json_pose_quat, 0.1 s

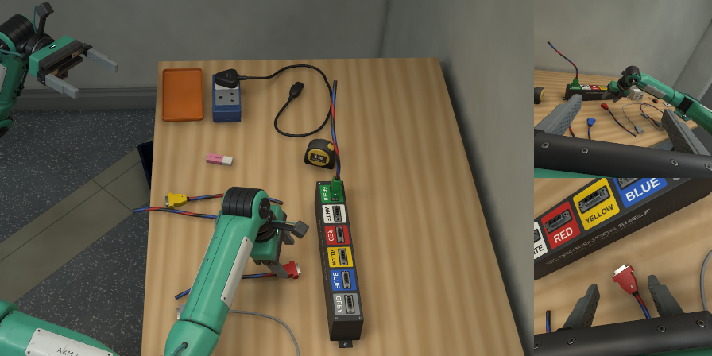R 689 -429 67, 38 -15 -91, -73 -66 -19, 66. L 530 12 324, 33 -94 -7, -93 -34 16, 110. Camera 27 -1163 1429, 42 51 -75, 79 -62 2
{"right": {"position": [0.689, -0.429, 0.067], "rotation": [0.011, -0.886, 0.414, -0.208], "gripper": 0.066}, "left": {"position": [0.530, 0.012, 0.324], "rotation": [0.437, 0.630, -0.374, 0.522], "gripper": 0.110}}

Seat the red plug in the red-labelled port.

{"right": {"position": [0.689, -0.428, 0.064], "rotation": [0.048, -0.800, 0.564, -0.199]}, "left": {"rotation": [0.437, 0.629, -0.374, 0.523]}}
